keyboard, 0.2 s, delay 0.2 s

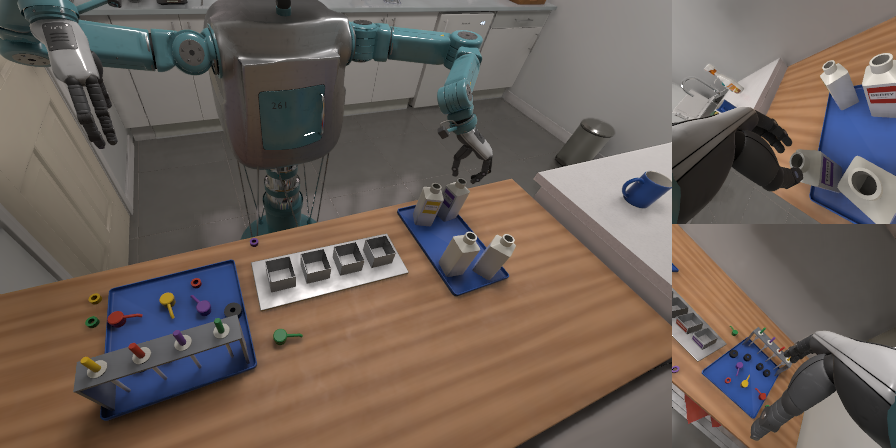R -354 315 480, 0 100 0, 43 0 -90, 96, tips 15 -12 123, 21 106 124, 4 106 125. L 419 543 696, 0 100 0, -94 0 34, 35, tips 15 -22 124, 24 -72 125, 6 -72 125. Base. Camera 710, 7 75 66, 100 -10 0

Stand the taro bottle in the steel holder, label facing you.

L> f9 s1 x4 thumb 0 -2 0 middle 0 1 0
